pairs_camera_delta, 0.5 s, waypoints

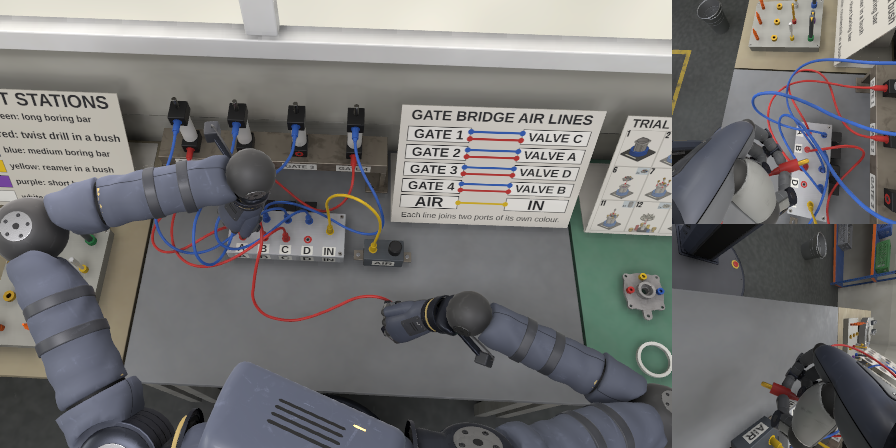R 130 176 1080, -4 -20 98, -83 55 8, 1, tips 18 36 106, 18 57 108, 6 45 63, -10 43 55, -22 41 51. L -149 -39 1006, 31 -9 95, 73 -61 -30, 1, tips 17 -35 106, 18 -58 107, 7 -45 63, -10 -43 56, -22 -42 51. Base. Camera 1191, 0 -40 -92

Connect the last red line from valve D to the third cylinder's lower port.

R: position x=-109 y=-25 z=+35 rotation rx=+12.8 ry=-5.5 rz=+15.8 grip=-1 thumb thumb_x=+3 thumb_y=+19 thumb_z=-11 index index_x=+4 index_y=-18 index_z=-12 middle middle_x=+0 middle_y=+0 middle_z=+0 ring ring_x=+0 ring_y=+0 ring_z=+0 little little_x=+0 little_y=+0 little_z=+0 | L: position x=+4 y=-90 z=+52 rotation rx=+6.6 ry=+13.5 rz=+11.2 grip=-1 thumb thumb_x=+3 thumb_y=-19 thumb_z=-11 index index_x=+4 index_y=+17 index_z=-11 middle middle_x=+0 middle_y=+0 middle_z=+0 ring ring_x=+0 ring_y=+0 ring_z=+0 little little_x=+0 little_y=+0 little_z=+0
